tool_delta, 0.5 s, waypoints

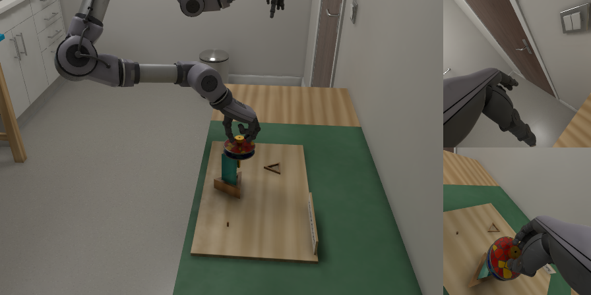R 54 661 1090, -1 100 -1, 97 1 25, 30, tips 15 24 124, 23 70 125, 5 70 125, -11 40 66, -27 38 59. L 237 526 1923, 7 100 2, -40 5 -91, 96, tips 15 12 123, 26 -105 124, 5 -106 125, -16 -106 122, -40 -102 103. Base. Camera 862, 0 54 84, 100 0 0

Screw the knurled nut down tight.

R500499500499501388501t500500500i500499500m500500500r500500500l500500500 L500500500500500500500 B500500500
